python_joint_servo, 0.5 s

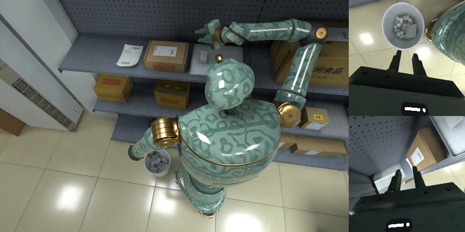R joints 135 31 -95 115 -121 62 -42, 474 17 1348, 70 52 -49, -39 -30 -87, 30. L joints 10 38 -64 54 -143 32 -22, 200 381 521, 0 0 -100, -66 -75 0, 30. Torso joints 373. Base. Camera -256 217 1932, 49 -3 -87, -15 -99 -5
right.servo_j([2.357, 0.535, -1.650, 2.015, -2.117, 1.089, -0.737])
right.gripper.move(0.030)
left.servo_j([0.170, 0.666, -1.126, 0.942, -2.497, 0.564, -0.390])
left.gripper.move(0.030)
torso.move(0.373)
base.move(0.000, 0.000, 0.000)

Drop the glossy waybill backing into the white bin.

right.servo_j([2.301, 0.533, -1.615, 2.010, -2.148, 1.123, -0.760])
left.servo_j([0.174, 0.646, -1.133, 0.899, -2.467, 0.547, -0.414])
torso.move(0.383)
